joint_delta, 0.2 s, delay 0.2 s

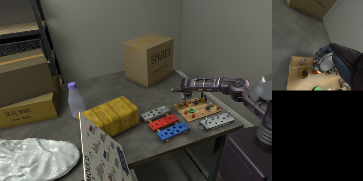R joints 97 5 -116 53 73 -66 83, 677 -43 32, 0 0 -100, 90 -45 0, 17, tips 12 25 104, 20 54 105, 6 54 105, -8 34 55, -18 33 50. Torso joints 480. Base. Camera -256 405 741, 84 -14 -52, -20 -98 -7

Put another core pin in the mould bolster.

R499500500500499501501491t501505500i500496500m500494500r500500500l501499500 B500500500
